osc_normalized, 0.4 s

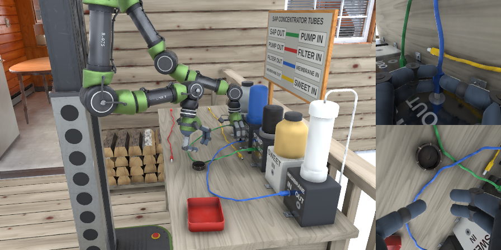R 361 -136 115, 39 8 -92, 77 53 37, 30, tips 0 -24 129, 12 23 130, -12 23 131. L 572 20 56, 2 -70 -72, 4 72 -70, 3, tips 0 10 126, 12 -10 131, -12 -11 131. Base. Camera 186 -1171 621, 11 93 -36, 99 -13 -2

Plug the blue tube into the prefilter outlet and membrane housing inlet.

[0.000, 0.000, 0.000, 0.000, 0.000, 0.000, 0.51, 0.000, 0.000, 0.000, 0.000, 0.000, 0.000, 0.000, 0.000, 0.000, 0.023, 0.010, 0.009, 0.000, 0.000, 0.000, 1.00, 0.000, -0.037, -0.044, 0.000, 0.038, -0.032, 0.000, 0.031, -0.031, 0.000, 0.000, 0.000]
